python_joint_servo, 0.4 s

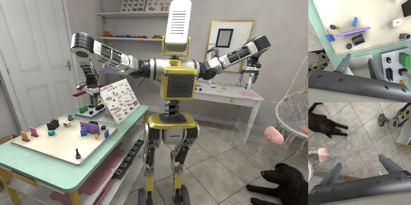R joints 29 129 -54 84 -54 78 143, 192 -650 338, 0 0 -100, 0 100 0, 110. L joints 54 134 -88 127 -84 56 120, 128 507 184, 0 0 -100, 78 63 0, 52. Torso joints 445. Base. Camera -782 228 560, 92 -13 -37, -13 -99 4
right.servo_j([0.502, 2.249, -0.949, 1.459, -0.939, 1.358, 2.489])
right.gripper.move(0.110)
left.servo_j([0.934, 2.336, -1.532, 2.209, -1.458, 0.976, 2.098])
left.gripper.move(0.052)
torso.move(0.445)
base.move(0.000, 0.000, 0.000)

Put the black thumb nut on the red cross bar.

right.servo_j([0.501, 2.249, -0.948, 1.458, -0.939, 1.359, 2.489])
left.servo_j([0.941, 2.179, -1.921, 2.284, -1.936, 0.691, 2.392])
